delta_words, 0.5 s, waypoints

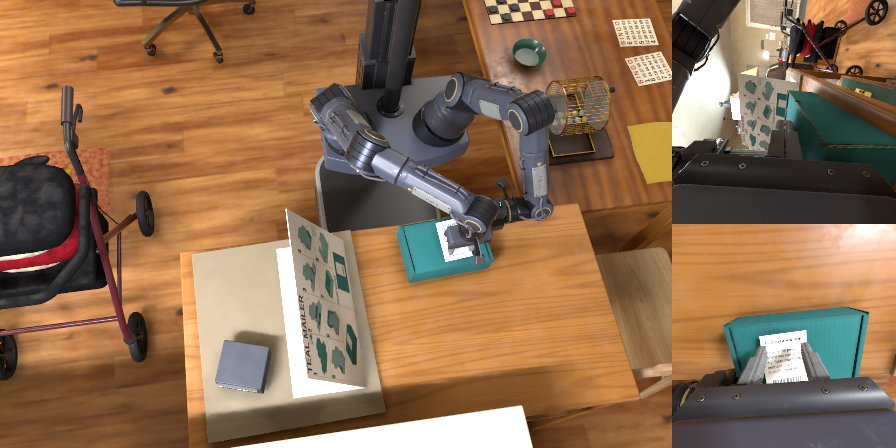R 369 1604 628, 0 100 0, -98 -1 -19, 46. L 379 1632 723, -98 9 -18, 9 100 1, 0. Base. Camera 2575, 2 92 40, 100 -2 0

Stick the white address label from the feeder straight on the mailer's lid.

R left 1 down 11 L right 1 down 6 tipaway 1 tipright 4 B500500500
